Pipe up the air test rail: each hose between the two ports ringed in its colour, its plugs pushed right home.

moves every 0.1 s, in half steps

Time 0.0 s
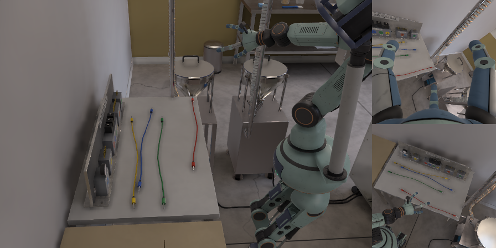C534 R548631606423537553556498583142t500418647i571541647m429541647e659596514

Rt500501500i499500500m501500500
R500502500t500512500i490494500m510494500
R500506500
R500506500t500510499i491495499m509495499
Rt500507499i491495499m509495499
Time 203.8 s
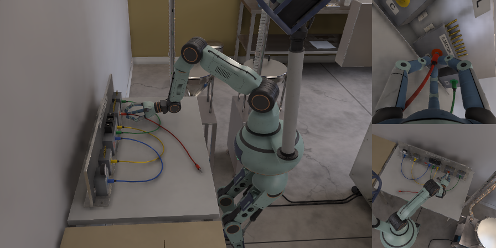C534 R425736620403521492483451585016t500484646i515508647m486508647e511641608

Rt500505500i496498500m505497500
Rt500505500i496497500m505497500
Rt500505500i496497500m505497500
Rt500499500i499500500m503498500
Rt500511494i485492491m515492490
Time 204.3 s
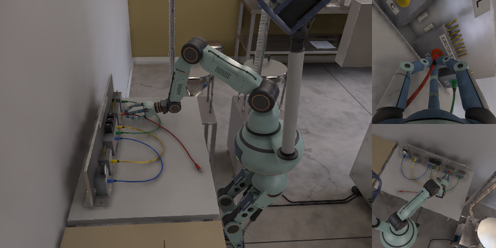C534 R425736620403521492483451585009t500488647i512507648m490505648e511641608

Rt500522486i472484478m528484477
Rt500525484i470483476m530483474
Rt500522487i474485481m527485478
R500504500t500524484i472484477m530483474
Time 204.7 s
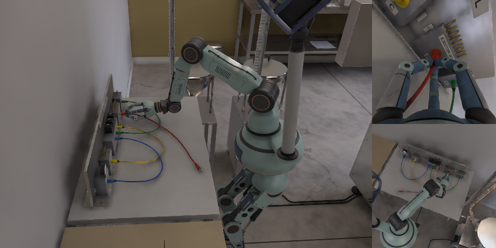C534 R425735620402521492483451585004t500489646i509505645m492504647e511641608

Rt500527482i469482473m532481470
Rt500529479i467480469m535480465
hold
hold
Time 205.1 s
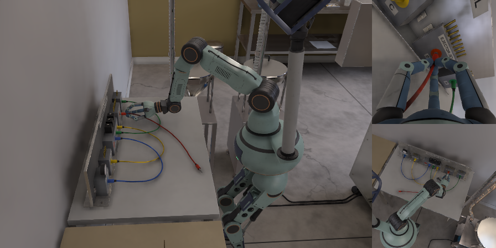C534 R425735620402520492483451585003t500490646i509505645m493505646e511641608

R496504499
R489502498
R483502498
R477504497
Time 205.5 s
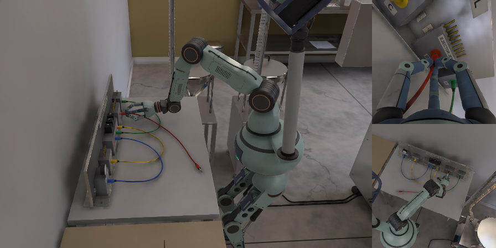C534 R425735620402520493483451586003t500490646i508505645m492504646e511641608

R471504496
R467504497
R473504498
hold
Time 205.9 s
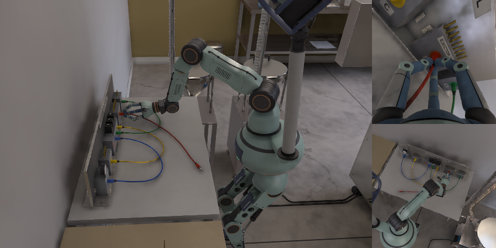C534 R422735620402520493483451586004t500489646i508505644m492504646e510642608

hold
R483502498t500529480i468481472m535481467
R489500498t500520487i476486482m526486478
R494500499t500503496i495497496m506498493
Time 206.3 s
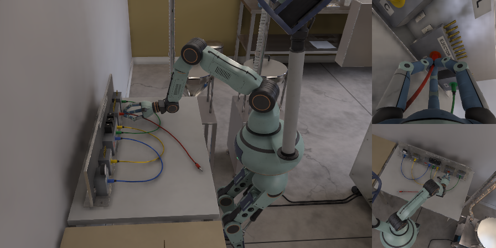C534 R422735620402520493483451586004t500489646i508505644m492504646e510642608

R496500501t500489500i510505502m490507500
R498500498t500488501i513507503m488508501
Rt500487502i515508504m487509502
R500500500t500495501i508505502m493504501
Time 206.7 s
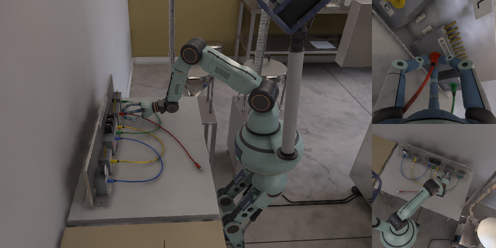C534 R422735620403521492483451585028t500477646i518511646m481511646e510641607

Ri502501500m498501500
Rt500502500m501499500
hold
R502498502t500501500
R509482502500496500500i499500500
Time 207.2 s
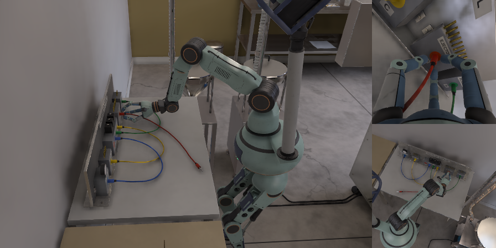C534 R422735620403521492483451585031t500477647i521512646m480512647e510641608

R518462500502490500500
R532446497504480499500
R547442490505470497500
R558460473507464496500
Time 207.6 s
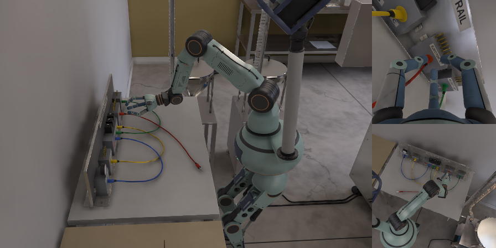C534 R429725619405523480471449581030t500477647i520512646m480511647e517631610

R562482458507462496500
R562496447507460494500
R564498445507460494500
R566500445507460496500
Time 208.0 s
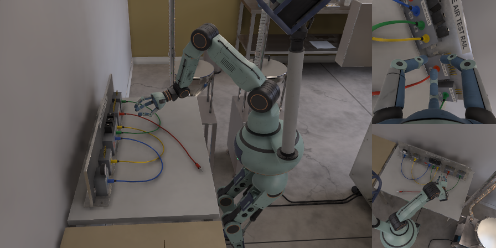C534 R441723609413527459451446569030t500477647i520512646m480511647e522626612

R565500443505460497500
R565502443505460495500
R565500443507458496500
R565500443507458496500
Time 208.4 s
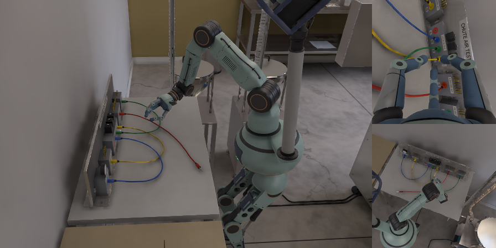C534 R458723595431533435430445546030t500477647i520512646m480511647e525622612

R565502443507460494500
R565502441507460494500
R563500441507460496500
R563500441507460496500
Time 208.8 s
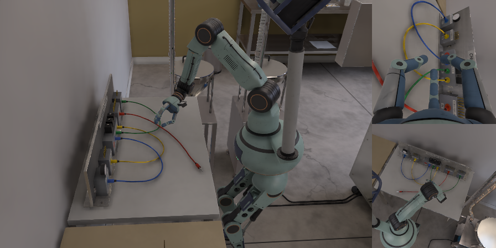C534 R470723584450538422420445524030t500477647i520512646m480511647e526619609

R565500441507460494500
R563500441507460494500
R563500441507460496500
R563500441507460496500
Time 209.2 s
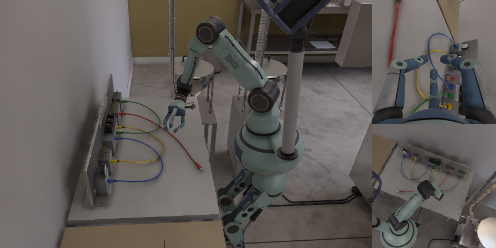C534 R487723569479545413415447494030t500477647i520512646m480511647e527616603

R563502441507460494500
R563500441507460494500
R563502441507460494500
R555510445507462496500
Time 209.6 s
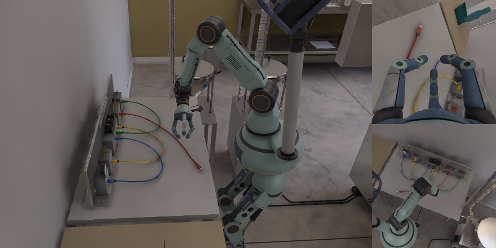C534 R501724556506550413419452466030t500477647i520512646m480511647e527613595

R546522449507462496500
R532538452507462494500
R518548459505464495500
R506546472505472497500
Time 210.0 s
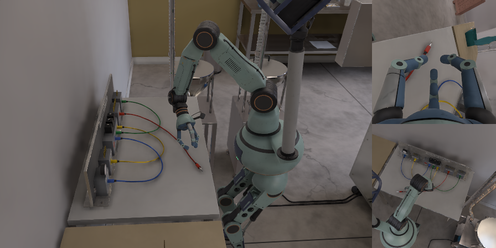C534 R509730547528553420429456445030t500477647i520512646m480511647e520617587

R502536483504482499500
R500520492502492500500
R499508496
R500502498
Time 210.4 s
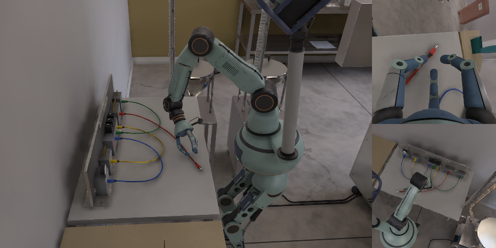C534 R510736544538554425435458436030t500477647i520512646m480511647e516621584

hold
R500500500500498500500
hold
R500500500500500500500
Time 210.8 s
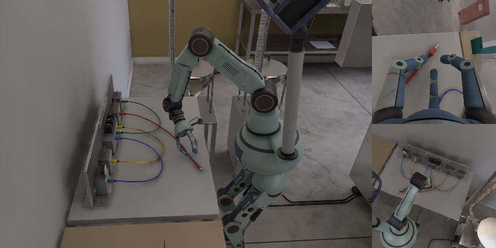C534 R510736544539554426436458436030t500477647i520512646m480511647e516622584

R502500498
R511502483
R521506467
R526508460500498500500
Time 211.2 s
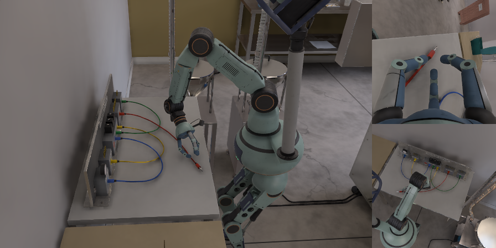C534 R512737540538554425436458436030t500477647i520512646m480511647e516621582

R526510458
R518518469
R509526486
R503528497
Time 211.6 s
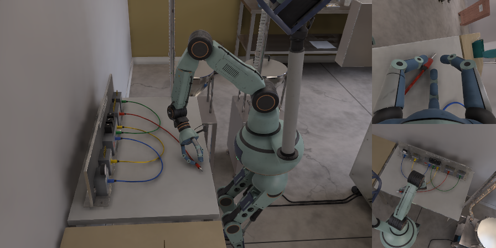C534 R516741534539554426436458436030t500477647i520512646m480511647e514623578

R500522500
R500514500
hold
hold
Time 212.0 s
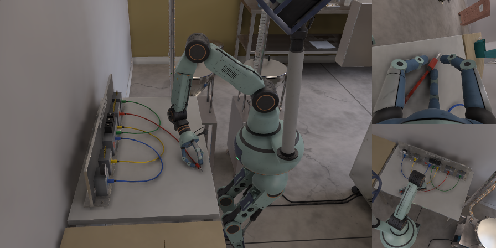C534 R516744534539554426436458436029t500478646i520512646m481512647e513626578

hold
Rt500513501i493496500m508494501
Rt500512501
hold
Rt500505500
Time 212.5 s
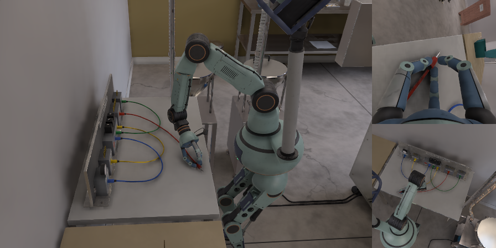C534 R516744534539554426436458436015t500487648i514509647m485510649e513626578

Rm504496499
hold
Rm504495498
hold
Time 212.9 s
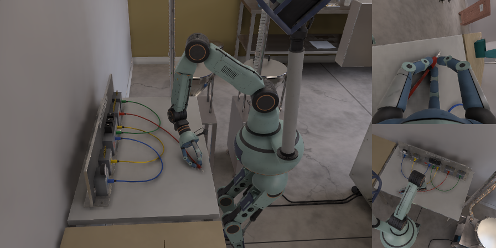C534 R516744534539554426436458436014t500488649i513508646m485510650e513626578

hold
Rt500504498m513490495
hold
hold
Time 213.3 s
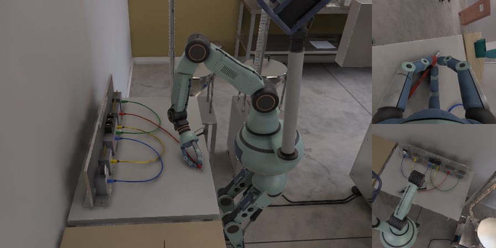C534 R516744534539554426436458436013t500487649i513508646m488509649e513626578

Rt500506498m509491496
Rt500507497m505492496
Rm504492497
hold
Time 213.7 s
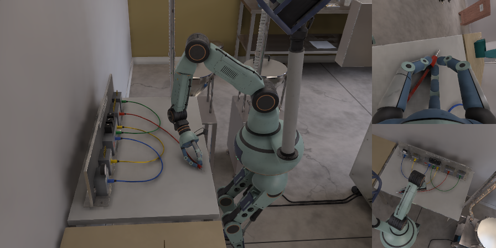C534 R516744534539554426436458436013t500487649i513508646m489509649e513626578

hold
hold
R500494500
R500486500
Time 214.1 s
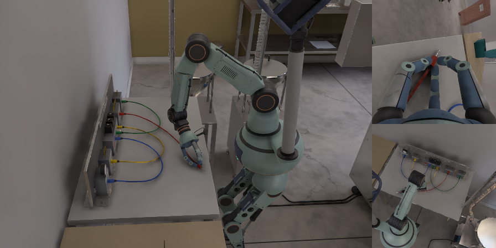C534 R516744534539554426436458436013t500487649i513508646m489509650e513626578

R500476500
R500470500
R500478500
hold
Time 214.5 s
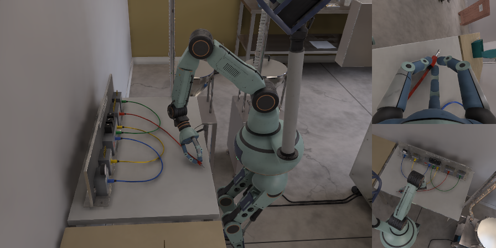C534 R516739534539554426436458436013t500487649i513508646m489509650e516621578

R500498500
hold
hold
hold
R499488506500508500500
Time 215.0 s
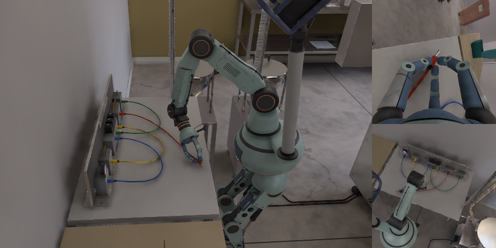C534 R516738534539554426436458436013t500487649i513508646m489509650e516621578

R499476513502518500500
R492470518502526500500
R484470520502532500500
R473476518502536498500
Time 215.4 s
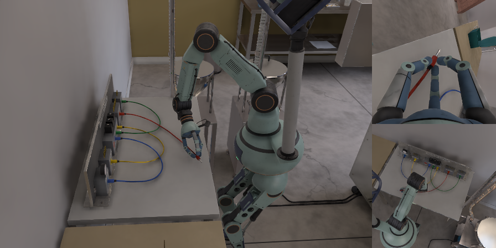C534 R515733536528555421427459445013t500487649i513508646m489509650e522615582

R463484516502538498500
R452492515502536500500
R447496512502536500500
R447498510502538500500
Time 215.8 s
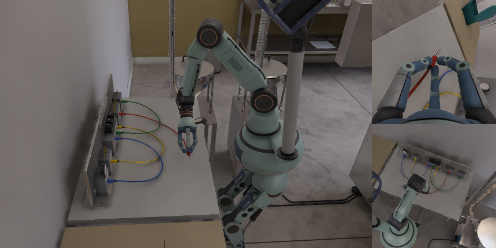C534 R505730540506556417414460467013t500487649i513508646m489509650e525612585

R447498512502538500500
R447498512504536499500
R447498510503536497500
R447500510502538500500
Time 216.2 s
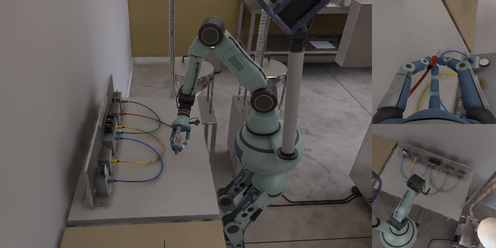C534 R493730542484558420408462491013t500487649i513508646m489509650e527611585

R447500510502538500500
R447498512502538500500
R447498510502538500500
R445498510504538499500
